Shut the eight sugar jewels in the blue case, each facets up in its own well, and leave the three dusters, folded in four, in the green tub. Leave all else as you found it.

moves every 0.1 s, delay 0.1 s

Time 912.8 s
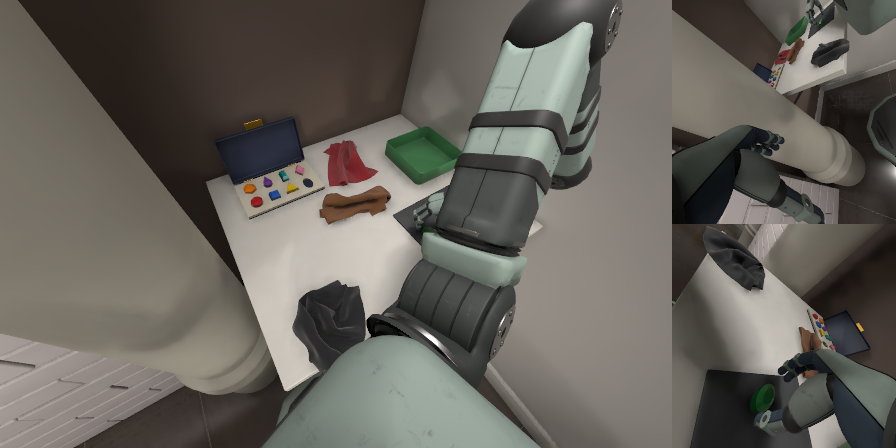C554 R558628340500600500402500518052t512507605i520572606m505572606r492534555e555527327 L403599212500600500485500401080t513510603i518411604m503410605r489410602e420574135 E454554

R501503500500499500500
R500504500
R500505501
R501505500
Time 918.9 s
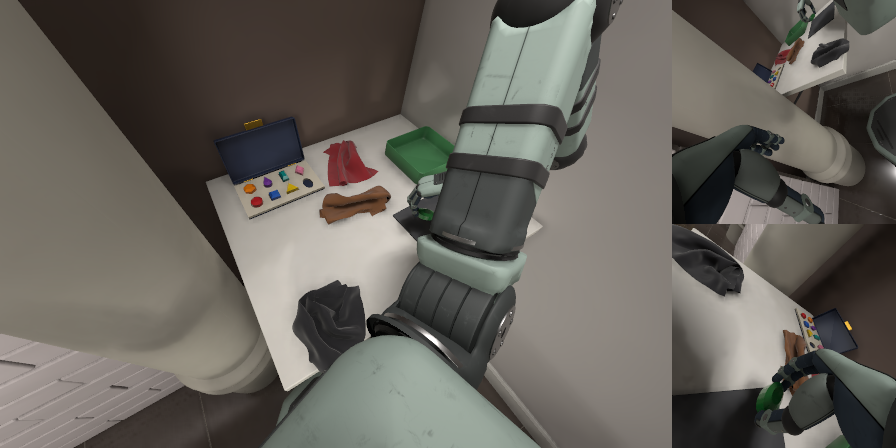C554 R550617346500600500403500525033t513508605i520554606m505554606r492535551e547519323 L403599212500600500485500401080t513510603i518411604m503410605r489410602e419574135 E454554

R467488519500510500500
R466493520500511500500
R464496521500511500500
R463499521500511500500
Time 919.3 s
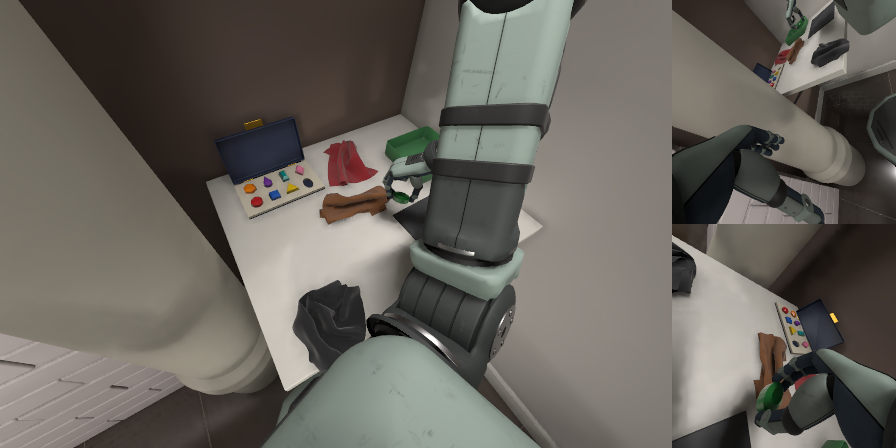C554 R535613355500600500408500540033t513508605i520554606m505554606r492535551e536515319 L403599212500600500485500401080t513510603i518411604m503410605r489410602e420574135 E454554

R462500521500511500500
R462499521501511501500
R463499521501511501500
R463499522500511500500e466506497
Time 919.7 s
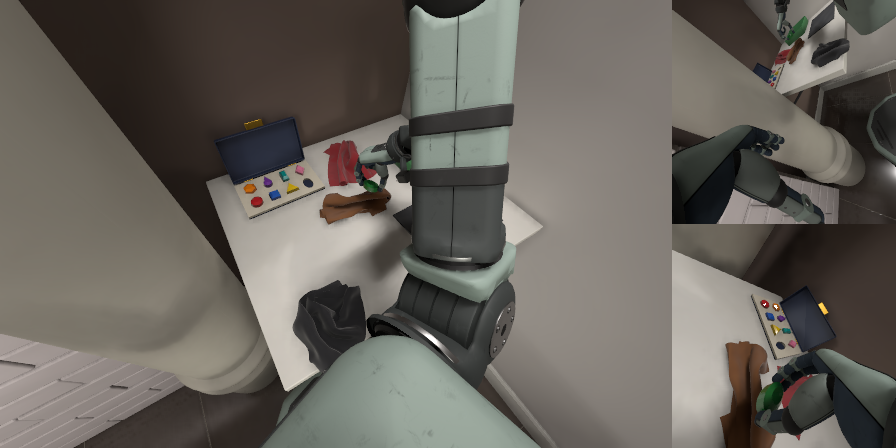C554 R517613364500600500416500555033t513508605i520554606m505554606r492535551e524515318 L403599212500600500485500401080t513510603i518411604m503410605r489410602e420574135 E454554

R462500522500511500500
R462500522500511500500
R464501521500511500500
R465504520501511500500
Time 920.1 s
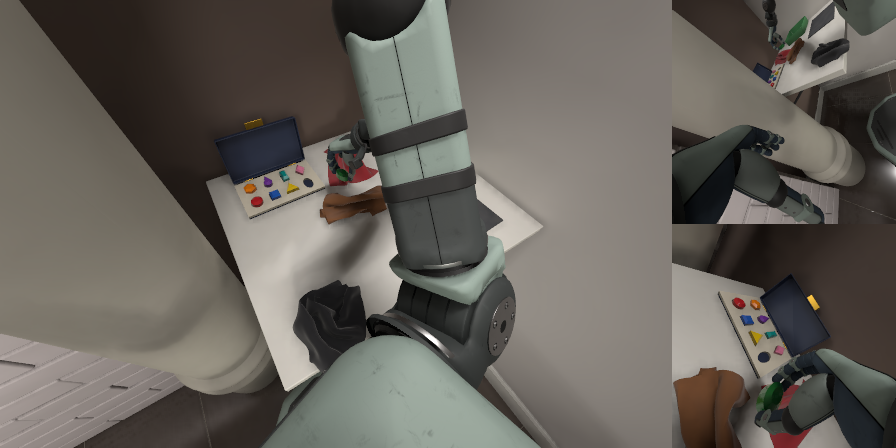C554 R500613374500600499426501568033t513508605i520554606m505554606r492535551e510517316 L403599212500600500485500401080t513510603i518411604m503410605r489410602e420574135 E454554

R467507519501510501500
R469510518500509501500
R473513516500508500500
R478516513500507500500
